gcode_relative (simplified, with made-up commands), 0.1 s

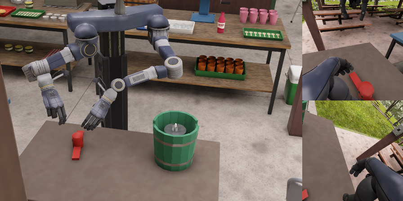R 471 -462 293, 1 -1 -100, 98 18 1, 50, tips 15 14 124, 24 79 125, 7 80 125, -10 40 66, -21 39 60. L 350 -304 166, -34 -48 -81, -82 57 0, 78, tips 15 -1 124, 21 -93 126, 4 -93 125, -12 -94 122, -27 -95 107. Base. Camera 1901 -690 1236, -77 37 -51, 42 91 3

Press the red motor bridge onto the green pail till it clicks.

T1 G91 G1 X0.0 Y0.0 Z0.0 A0.0 B0.0 C0.0 S50.8
T2 G91 G1 X-1.8 Y-7.1 Z-10.5 A-0.1 B0.0 C-1.2 S78.0
